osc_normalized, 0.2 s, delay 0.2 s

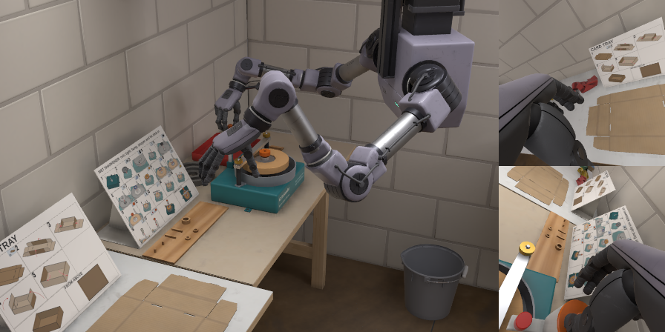R 517 -526 260, 0 1 -100, 75 66 1, 35, tips 15 21 124, 23 71 126, 5 71 125, -11 40 63, -27 38 57. L 593 425 527, 0 0 -100, -100 0 0, 96, tips 15 12 123, 26 -105 124, 5 -106 125, -16 -106 122, -40 -102 103. Base. Camera 699 1799 1202, -10 -90 -43, -99 11 -1

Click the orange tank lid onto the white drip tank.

[0.022, -0.009, 0.000, 0.000, 0.000, 0.000, 0.27, 0.000, 0.000, 0.000, 0.000, 0.000, 0.000, 0.000, 0.000, 0.000, 0.000, 0.000, 0.000, 0.002, 0.001, 0.007, 0.000, 0.000, 0.000, 0.000, 0.000, 0.000, -1.00, 0.000, 0.000, 0.000, 0.000, 0.000, 0.000, 0.000, 0.000, 0.000, 0.000, 0.000, 0.000, 0.000, 0.000, 0.000, 0.000, 0.000, 0.000]
